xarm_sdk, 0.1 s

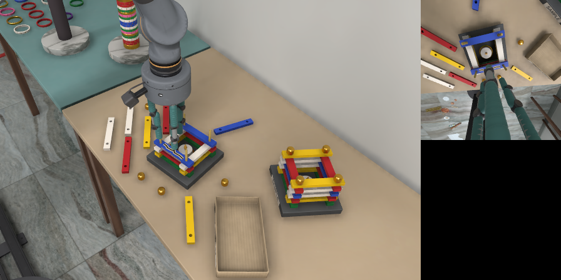R 579 -80 132, 1 0 -100, 66 -75 1, 43. Camera 256 -592 760, 45 51 -73, 78 -63 4
arm.set_servo_cartesian([579.0, -79.7, 132.1, 179.7, -0.6, 41.1])
arm.set_gripper_position(288)

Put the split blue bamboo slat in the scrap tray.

arm.set_servo_cartesian([578.6, -79.3, 129.8, 179.7, -0.6, 41.1])
